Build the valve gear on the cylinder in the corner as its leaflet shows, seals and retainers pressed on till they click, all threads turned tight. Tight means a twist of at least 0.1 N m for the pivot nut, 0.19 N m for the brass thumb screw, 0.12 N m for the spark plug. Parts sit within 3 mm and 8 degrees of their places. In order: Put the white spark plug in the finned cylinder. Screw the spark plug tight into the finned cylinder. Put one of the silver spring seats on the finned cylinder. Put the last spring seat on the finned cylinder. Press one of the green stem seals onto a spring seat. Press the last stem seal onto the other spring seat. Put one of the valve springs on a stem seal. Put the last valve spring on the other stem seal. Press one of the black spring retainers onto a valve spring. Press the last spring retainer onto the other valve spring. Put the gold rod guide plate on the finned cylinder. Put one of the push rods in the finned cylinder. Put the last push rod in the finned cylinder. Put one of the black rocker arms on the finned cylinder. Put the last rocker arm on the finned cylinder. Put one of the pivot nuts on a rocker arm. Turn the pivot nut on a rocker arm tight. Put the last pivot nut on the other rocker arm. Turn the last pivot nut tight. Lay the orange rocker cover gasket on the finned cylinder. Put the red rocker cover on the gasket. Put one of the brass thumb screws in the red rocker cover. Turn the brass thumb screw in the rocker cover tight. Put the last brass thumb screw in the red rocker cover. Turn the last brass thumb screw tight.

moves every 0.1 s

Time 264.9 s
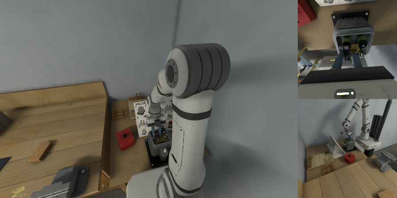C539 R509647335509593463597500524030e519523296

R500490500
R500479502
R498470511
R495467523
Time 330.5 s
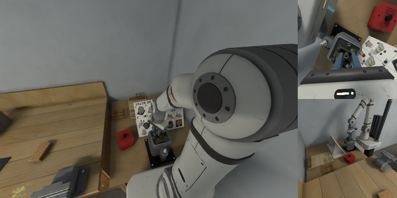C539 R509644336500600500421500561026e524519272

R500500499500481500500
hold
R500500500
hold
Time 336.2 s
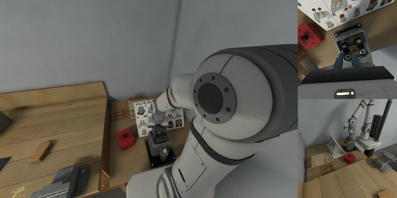C539 R509644336500600500600500496026e524519272

R500500500500444500500
R500500500500443500500
R500500500500443500500
R500500500500444500500
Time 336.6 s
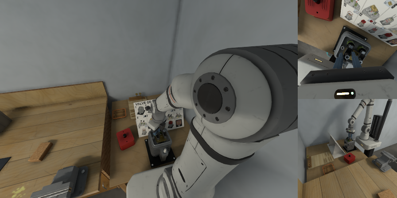C539 R509644336500600500563500578026e524519272

R500500500500444500500
R500500500500444500500
R500500500500444500500
R501499500501444500500
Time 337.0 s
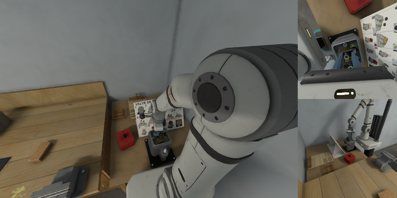C539 R509644336500600500486500599026e524519272

R500499500501443500500
R500500500500443500500
R500500500500444500500
R500500500500444500500
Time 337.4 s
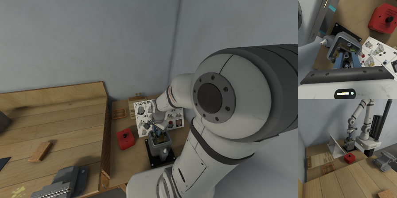C539 R509644336500600500418500557026e524519272

R500500499500444500500
R500500500500456500500
R500500500500478500500
hold
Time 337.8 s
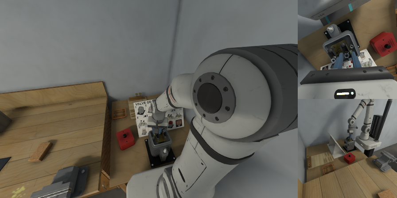C539 R509644336500600500401500510026e524519272

hold
R500500500500500500474
hold
hold
hold
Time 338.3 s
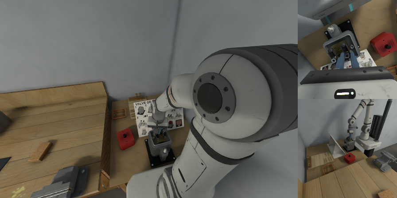C539 R509644336501600500401501510017e524519272

hold
hold
R499500501500512501500
R498500501500534501500
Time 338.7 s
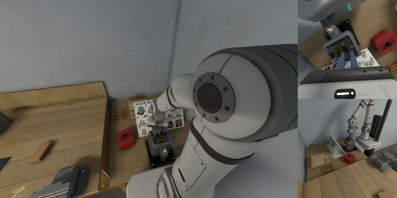C539 R509644336500600499403500522016e524519272

R498500501500551500500
R498500501500556500500
R498499501500557500500
R497499501501557500500
